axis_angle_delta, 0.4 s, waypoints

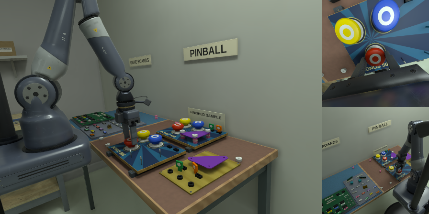R 317 -71 45, 0 0 -100, -2 -100 0, 53. Base. Camera 12 -725 312, 56 80 -21, 80 -59 -9

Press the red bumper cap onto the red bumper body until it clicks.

position: 0.0 0.0 0.0; rotation: -0.18 0.98 0.09 0.1; gripper: 6.8
base: 0.0 0.0 0.0
